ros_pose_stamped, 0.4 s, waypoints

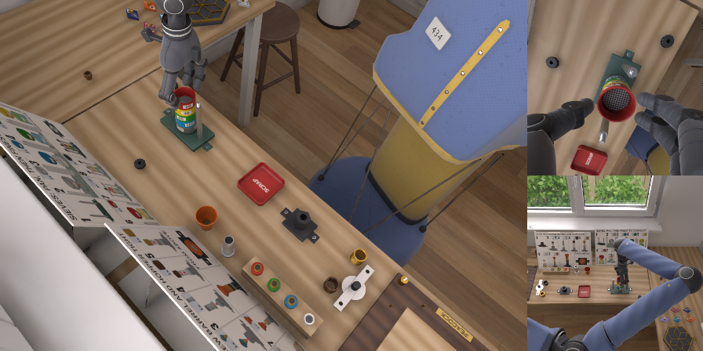R 682 -278 896, 0 0 -100, -79 -61 0, 57, tips 0 -40 177, 15 39 178, -15 39 178. Base. Camera 894 359 1621, -33 -41 -85, -87 48 11
pose: {position: {x: 0.6818, y: -0.2784, z: 0.8958}, orientation: {x: 0.897, y: -0.443, z: 0.000, w: 0.001}}
gripper: {position: 0.0570}
thumb: {thumb_x: 0.0000, thumb_y: -0.0405, thumb_z: 0.1766}
index: {index_x: 0.0152, index_y: 0.0387, index_z: 0.1777}
middle: {middle_x: -0.0152, middle_y: 0.0393, middle_z: 0.1780}
base: {forward: 0.0000, left: 0.0000, turn_left: 0.000}

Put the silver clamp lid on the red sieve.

pose: {position: {x: 0.6665, y: -0.2254, z: 0.9400}, orientation: {x: 0.897, y: -0.443, z: -0.001, w: 0.000}}
gripper: {position: 0.0315}
thumb: {thumb_x: 0.0000, thumb_y: -0.0263, thumb_z: 0.1766}
index: {index_x: 0.0152, index_y: 0.0254, index_z: 0.1778}
middle: {middle_x: -0.0152, middle_y: 0.0253, middle_z: 0.1781}
base: {forward: -0.0002, left: 0.0007, turn_left: 0.000}
